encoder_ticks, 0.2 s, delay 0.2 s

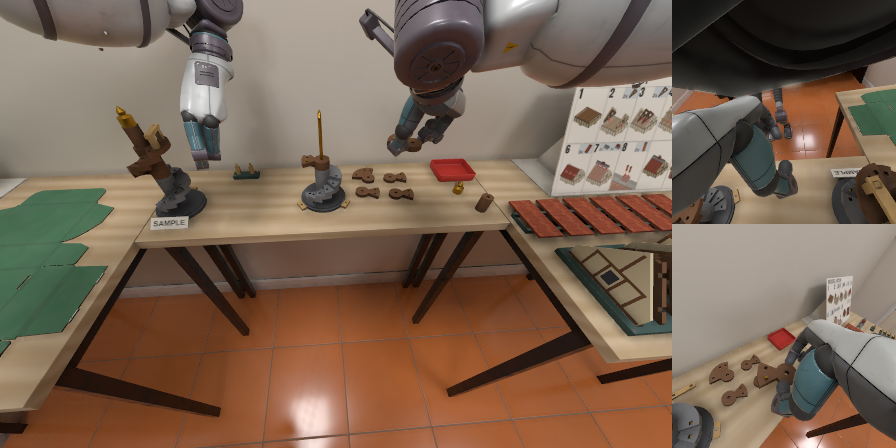R joints 159 46 -112 128 -107 98 -37, 679 -187 191, 26 13 -96, 48 -88 1, 18, tips 25 31 133, 25 84 135, 9 56 79. L joints 155 34 -122 88 137 -108 -111, 680 228 187, -2 33 -94, 95 29 8, 26, tips 24 -26 133, 25 -90 135, 9 -54 93. Torso joints 284. Base. Camera 256 -6 432, 68 -4 -73, -6 -100 0
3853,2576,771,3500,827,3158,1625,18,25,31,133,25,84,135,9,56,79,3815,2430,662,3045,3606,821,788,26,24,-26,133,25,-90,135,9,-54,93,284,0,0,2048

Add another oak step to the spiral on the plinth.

3790,2584,879,3480,787,3095,1424,3,25,36,131,26,77,133,9,56,79,3783,2461,697,3005,3660,856,947,26,24,-26,133,25,-91,135,9,-55,92,284,0,0,2048
